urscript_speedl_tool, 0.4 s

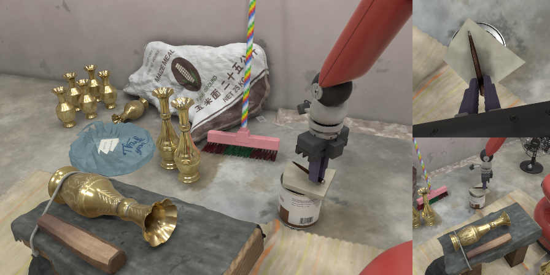R 233 546 658, 0 100 1, 85 0 53, 10. Camera 711, -2 55 84, 100 4 0

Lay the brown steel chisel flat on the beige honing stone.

speedl(in_tool([-0.001, 0.000, 0.020, 0.01, 0.01, 0.00]), a=5)
rq_move(255)
